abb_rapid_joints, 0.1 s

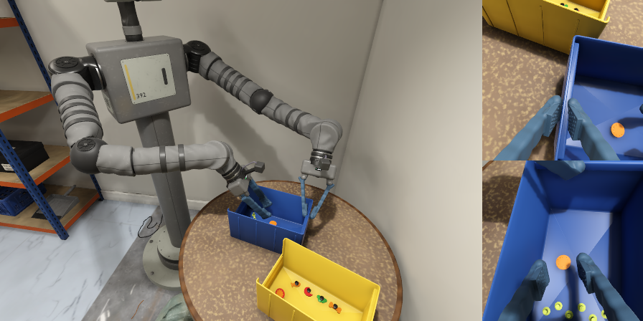R joints 68 12 -86 78 -145 61 14, 648 107 83, 44 41 -80, 68 -73 0, 36. L joints 63 19 -41 42 -132 85 -79, 767 176 110, 28 -50 -82, -88 -48 0, 2. Camera 1058 -296 661, -67 50 -56, 61 79 -2
T_ROB_R: MoveAbsJ [68.2,11.8,-86.0,78.1,-144.7,60.7,13.8], vmax, fine, tool0;
T_ROB_R: g_MoveTo 35.6;
T_ROB_L: MoveAbsJ [62.8,18.9,-41.3,42.3,-132.5,85.1,-79.0], vmax, fine, tool0;
T_ROB_L: g_MoveTo 2.0;

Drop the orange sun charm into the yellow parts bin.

T_ROB_R: MoveAbsJ [66.6,11.2,-86.3,76.3,-144.8,59.1,13.4], vmax, fine, tool0;
T_ROB_R: g_MoveTo 32.9;
T_ROB_L: MoveAbsJ [62.8,18.9,-41.4,42.4,-132.6,85.1,-79.0], vmax, fine, tool0;
T_ROB_L: g_MoveTo 0.2;
